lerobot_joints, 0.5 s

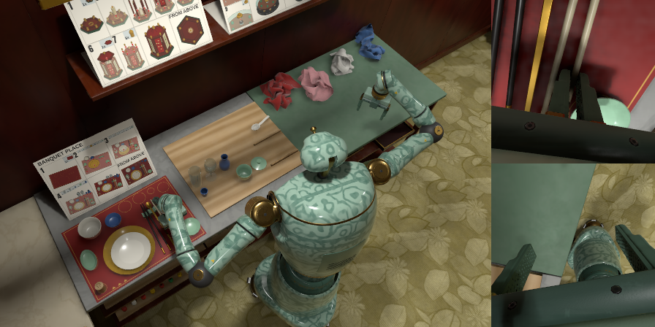R joints 130 80 -85 113 -138 153 -159, 413 -416 233, 2 0 -100, -76 -66 -1, 99. L joints 143 124 -120 121 116 -124 62, 295 548 17, 6 3 -100, 33 -94 -1, 9. Torso joints 198. Base. Camera -455 572 1627, 49 -22 -84, -36 -93 3
{"right_j1.pos": 130.2, "right_j2.pos": 80.3, "right_j3.pos": -85.2, "right_j4.pos": 112.5, "right_j5.pos": -138.4, "right_j6.pos": 152.8, "right_j7.pos": -159.2, "right_grip.pos": 90, "left_j1.pos": 143.3, "left_j2.pos": 124.3, "left_j3.pos": -119.5, "left_j4.pos": 120.6, "left_j5.pos": 115.5, "left_j6.pos": -124.2, "left_j7.pos": 62.5, "left_grip.pos": 9, "t1.pos": 197.7, "forward.pos": 0.0, "left.pos": 0.0, "turn_left.pos": 0.0}

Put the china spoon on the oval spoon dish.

{"right_j1.pos": 130.5, "right_j2.pos": 80.2, "right_j3.pos": -85.2, "right_j4.pos": 112.5, "right_j5.pos": -138.7, "right_j6.pos": 153.3, "right_j7.pos": -159.6, "right_grip.pos": 90, "left_j1.pos": 136.0, "left_j2.pos": 113.2, "left_j3.pos": -106.2, "left_j4.pos": 122.7, "left_j5.pos": 132.8, "left_j6.pos": -130.8, "left_j7.pos": 71.9, "left_grip.pos": 41, "t1.pos": 196.3, "forward.pos": 0.0, "left.pos": 0.0, "turn_left.pos": 0.0}
